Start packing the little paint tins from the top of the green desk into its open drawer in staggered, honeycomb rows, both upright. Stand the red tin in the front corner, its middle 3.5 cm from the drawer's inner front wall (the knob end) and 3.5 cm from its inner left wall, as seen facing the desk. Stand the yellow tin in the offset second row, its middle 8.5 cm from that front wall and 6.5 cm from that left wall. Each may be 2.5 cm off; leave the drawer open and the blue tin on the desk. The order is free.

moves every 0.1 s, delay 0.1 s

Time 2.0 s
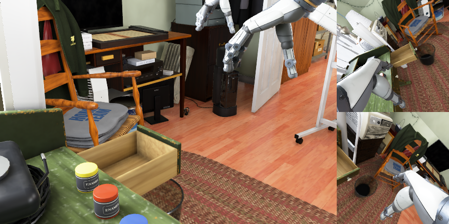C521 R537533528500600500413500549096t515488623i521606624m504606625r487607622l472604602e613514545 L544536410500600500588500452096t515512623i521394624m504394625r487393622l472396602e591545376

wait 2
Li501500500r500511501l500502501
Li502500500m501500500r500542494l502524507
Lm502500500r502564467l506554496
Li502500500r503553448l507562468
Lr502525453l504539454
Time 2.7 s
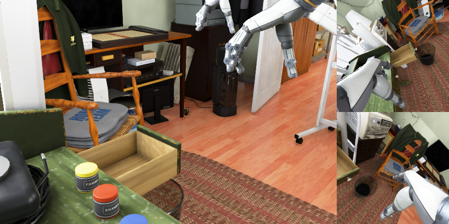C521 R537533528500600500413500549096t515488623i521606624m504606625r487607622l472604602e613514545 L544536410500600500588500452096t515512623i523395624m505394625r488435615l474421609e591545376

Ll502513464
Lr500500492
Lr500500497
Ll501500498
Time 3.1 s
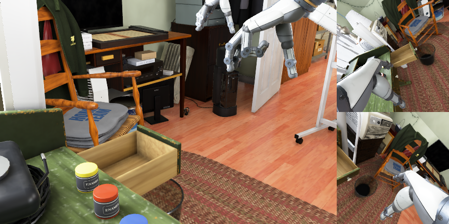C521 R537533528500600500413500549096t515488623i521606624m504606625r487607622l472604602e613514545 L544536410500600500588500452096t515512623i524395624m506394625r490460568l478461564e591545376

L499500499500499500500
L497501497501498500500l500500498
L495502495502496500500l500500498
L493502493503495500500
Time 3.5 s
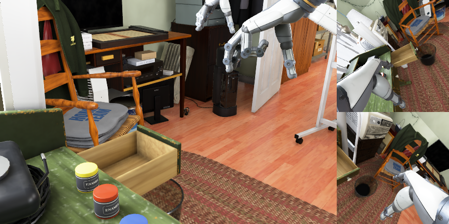C521 R537533528500600500413500549096t515488623i521606624m504606625r487607622l472604602e613514545 L543536409500600501589500453096t515512623i524395624m506394625r490460566l479461562e591546376

L491503492503494500500
Re500500500 L489504491504492499500l500500499e499505501
L487506489505491499500e499506501
L485507487505490500500e500507501
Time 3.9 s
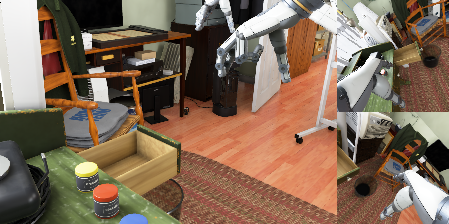C521 R537533528500600500413500549096t515488623i521606624m504606625r487607622l472604602e613514545 L539538405501600507593502463096t515512623i524395624m506394625r490460566l478461560e591547376

L484509485505489499500e500509501
L483511484505488499500e500510501
L481513484505488499500e500510501
L480516484506488498500e497512503
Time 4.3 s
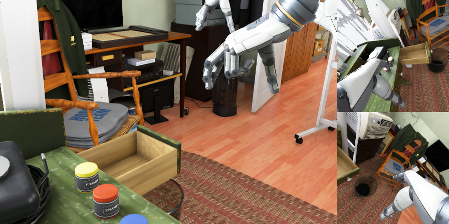C521 R537533528500600500413500549096t515488623i521606624m504606625r487607622l472604602e613514545 L531543398500599515598503482096t515512623i524395624m506394625r490460566l478461560e591552376

L479518484506487498500e495512504
L478519485505487498500e496511504
L477521487504488497500e494512506
L477523489503488497500e492511507
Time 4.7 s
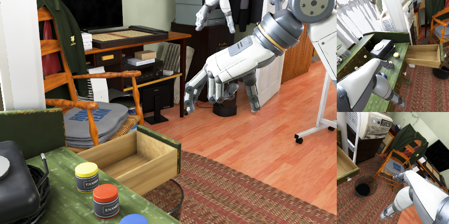C521 R537533528500600500413500549096t515488623i521606624m504606625r487607622l472604602e613514545 L523550392500597523600500499096t515512623i524395624m506394625r490460566l478461560e589555377

L477524491503489497500e492510507
L476524493502489497500e490510509
L475524496501490498500e487510511
L475523499500491498500e487508511
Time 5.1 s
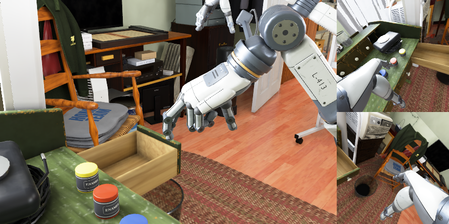C521 R537533528500600500413500549096t515488623i521606624m504606625r487607622l472604602e613514545 L513561388500596527599495516096t515512623i524395624m506394625r490460566l478461560e585559381

L476521501499492498500e486506512
L477518503497492498500e485504513
L476516505496493499500e486503513
L477512506496494499500e486500513
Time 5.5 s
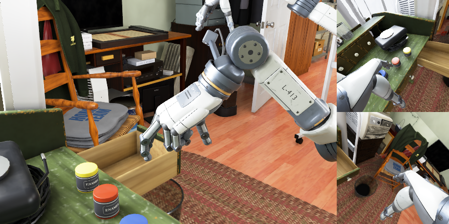C521 R537533528500600500413500549096t515488623i521606624m504606625r487607622l472604602e613514545 L503570388501597524595492529096t515512623i524395624m506394625r490460566l478461560e579562386

L478509507495495500500e486498513
L479505507494495501500e487498513
L481503507494496501500e489496511
L482500506493496501500
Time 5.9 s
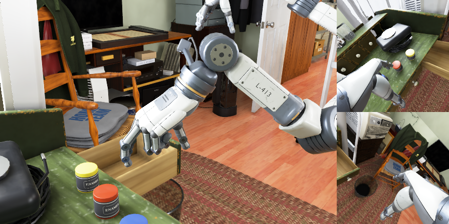C521 R537533528500600500413500549096t515488623i521606624m504606625r487607622l472604602e613514545 L493573390500599517593494537096t515512623i524395624m506394625r490460566l478461560e573561391

L483497505493497502500
L485495505493497502500
L487494504494497502500e493493508
L489493503494498503500e495492504
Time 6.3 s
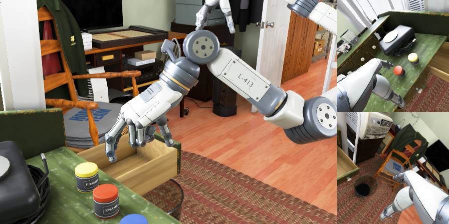C521 R537533528500600500413500549096t515488623i521606624m504606625r487607622l472604602e613514545 L486572391497600505591500542096t515512623i524395624m506394625r490460566l478461560e567558397

L490493501495498503500e495494505
L492493502496498502500e495495506
L494494501496499501500e497495504
L496495501497499501500
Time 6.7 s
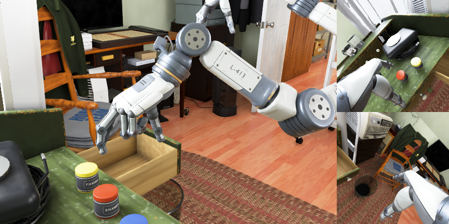C521 R537533528500600500413500549096t515488623i521606624m504606625r487607622l472604602e613514545 L482569392495600499590505544096t515512623i524395624m506394625r490460566l478461560e566556399

L497497500498499501500
hold
hold
L499501500t500499500i500501500m500501500
L495506499500498500500t500488501i500515501m500512500
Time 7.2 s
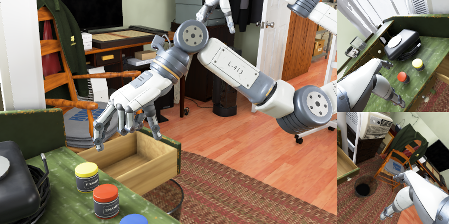C521 R537533528500600500413500549096t515488623i521606624m504606625r487607622l472604602e613514545 L481568391494600496589507544096t515512623i524395624m506394625r490460566l478461560e565555400

L491512498500496501500
L485519496500494501500t500486501i500513500m500512500
L482523495500493501500t500495500i500504500m500505500
L482522496500493501500t500494500i500503500m500505500
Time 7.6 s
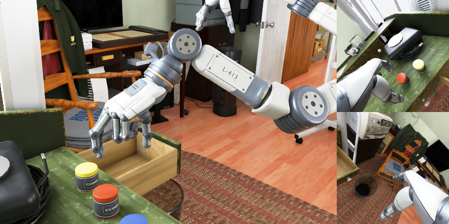C521 R537533528500600500413500549096t515488623i521606624m504606625r487607622l472604602e613514545 L477573390493600496587508549077t515500624i524410625m506406625r490460566l478461560e563556403

L484519496500494501500t500498500m500501500
L488513497500495501500t500492500i500504500m500503500r500500499l501500499
L492509499500496500500t500499500i500501500m500503500l501500500
L497504500499498500500t500494500i500502500l501500499
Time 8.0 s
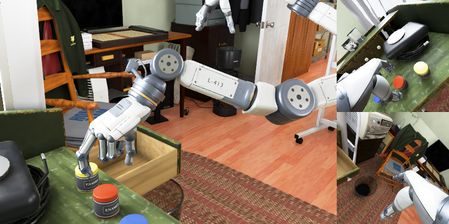C521 R537533528500600500413500549096t515488623i521606624m504606625r487607622l472604602e613514545 L471582388493600495582508557069t515495624i524413625m506409625r490460566l478461560e560554410

Lt500502500i500498500l500500501
hold
hold
L499506495t500497500i500504500m501504500
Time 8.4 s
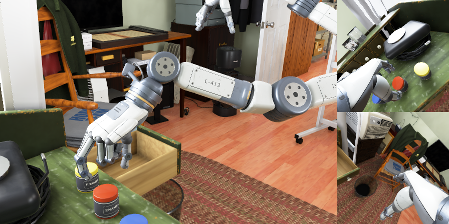C521 R537533528500600500413500549096t515488623i521606624m504606625r487607622l472604602e613514545 L470583388493600494581509558065t515493624i524413625m506412625r490460566l479461560e559553411

L499512490501499500500t500494500i500503500m500503500l500500499
L499519490t500496500i500504500m500504500
L499522494t500493500i500503500m500504500
L499521497t500501500i500501500m500501500r500500501l501500500
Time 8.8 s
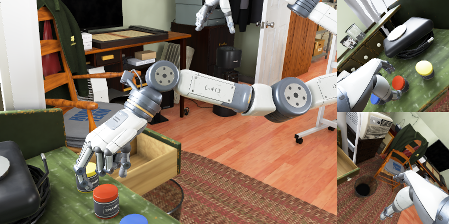C521 R537533528500600500413500549096t515488623i521606624m504606625r487607622l472604602e613514545 L470588385493600495580508559059t515489624i524415625m506415625r490460566l478461559e559554411

L500519499t500496500i500505500m500505500
L500515500t500496500i500505500m500505500
L500510500t500496500i500505500m500505500
L500506501t500496500i500505500m500505500
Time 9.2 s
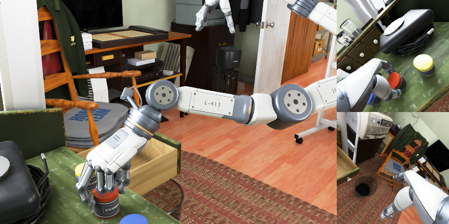C521 R537533528500600500413500549096t515488623i521606624m504606625r487607622l472604602e613514545 L470596384493600495580509559051t515486624i524420625m506420625r490460566l479461559e560558410

Lt500496500i500505500m500505500
Li500505500m500505500
Lt500501500i500499500m500505500
Li500499500m500505500
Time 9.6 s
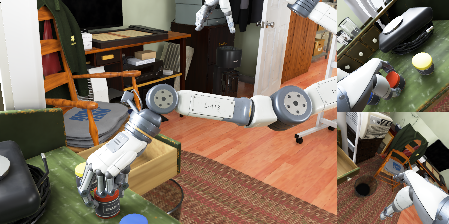C521 R537533528500600500413500549096t515488623i521606624m504606625r487607622l472604602e613514545 L470597384493600495580509559043t515483625i524424626m506426625r490460566l479461559e560558410

Lt500495499i500503499m500502499r500500499
Lt501485498i499508499m500504498r500500497l500500498
Lt501477495i499511498m500507497
Lm500509497r500500497l501500497
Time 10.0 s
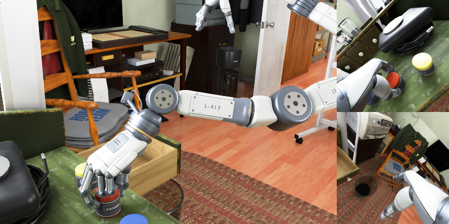C521 R537533528500600500413500549096t515488623i521606624m504606625r487607622l472604602e613514545 L470597384493600495580509559041t515483624i524425625m506428625r490460565l479461559e560558410

Li499511498m500510497r500500497l501499497
L500498500t502480496r500500497
L500488500r500500497l500500498
L500475499500501501500r500500497l500500498
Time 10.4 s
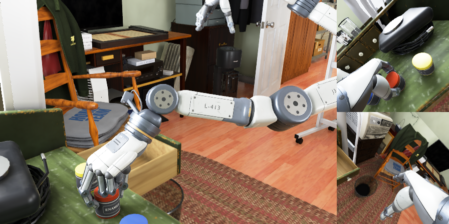C521 R537533528500600500413500549096t515488623i521606624m504606625r487607622l472604602e613514545 L470597384493600495580508559039t515481624i524426625m507428625r490460562l479460555e560558410

L500463499500504501500
L501457503500507500500r500499497l500499498
L505468520500509500500
L510485537500509500500
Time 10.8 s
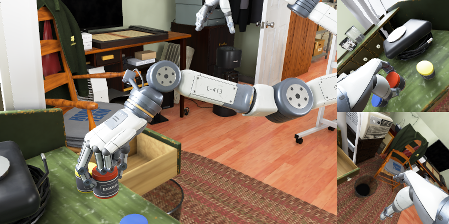C521 R537533528500600500413500549096t515488623i521606624m504606625r487607622l472604602e613514545 L470581386492600496584509553039t515481624i524426625m507428625r490460558l479460553e560553409

L513500546500509499500r500499499l500499499
L513507551500509499500e507519495
L513510551501509500500
L513511551501509500500r499499499l500499499
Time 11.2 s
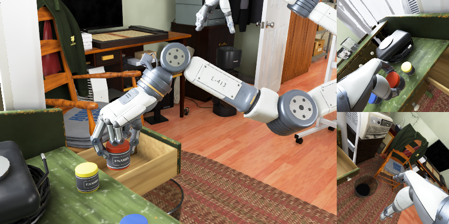C521 R537533528500600500413500549096t515488623i521606624m504606625r487607622l472604602e613514545 L474580404492600496590509542039t515481624i524426625m507428625r490459557l478459552e562560407

L513511552501509499500
L513510551500509499500
L513509551500509500500r500498499
L513509552500509500500
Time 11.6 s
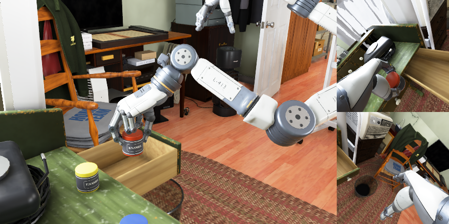C521 R537533528500600500413500549096t515488623i521606624m504606625r487607622l472604602e613514545 L479584426491600498595509530039t515481624i524426625m507428625r490458556l478458551e563567409

L512509550501509500500
L512510551501510500500
L512511551500509500500
L511513548500509500500
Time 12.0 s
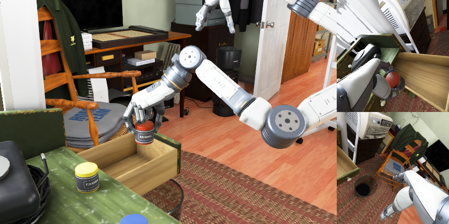C521 R537533528500600501413500549096t515488623i521606624m504606625r487607622l472604602e613514545 L484590451491600499599509514039t515481624i524426625m507428625r490457555l478458551e562573419

L510516541501509500500e500508515
L508519531500508500500e502507509
L505518519500506500500
L502514508500504500500
